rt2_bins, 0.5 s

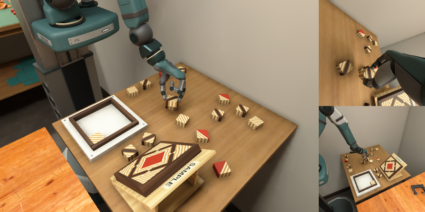R 543 82 89, 18 -26 -95, 84 54 1, 20, tips 15 22 125, 15 71 126, 7 44 65. Base. Camera 913 -381 575, -51 54 -67, 73 68 0

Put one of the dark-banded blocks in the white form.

0 88 39 131 137 134 66 242 128 128 128 128 128 128 128 128 128 128 128 128
